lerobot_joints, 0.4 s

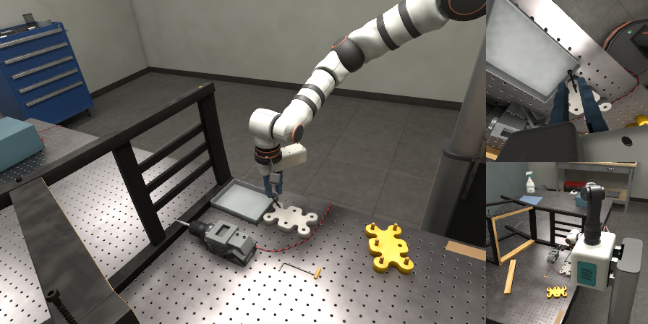R joints -15 57 79 60 -70 117, 283 -510 58, 0 0 -100, -81 59 0, 19. Torso joints 898. Camera 876 -182 627, -68 -47 -56, -51 86 -10
{"j1.pos": -14.9, "j2.pos": 57.3, "j3.pos": 79.5, "j4.pos": 60.1, "j5.pos": -69.8, "j6.pos": 117.0, "grip.pos": 20, "t1.pos": 898.0}

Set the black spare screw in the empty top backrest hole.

{"j1.pos": -13.8, "j2.pos": 55.1, "j3.pos": 78.1, "j4.pos": 58.0, "j5.pos": -69.8, "j6.pos": 115.5, "grip.pos": 16, "t1.pos": 897.9}
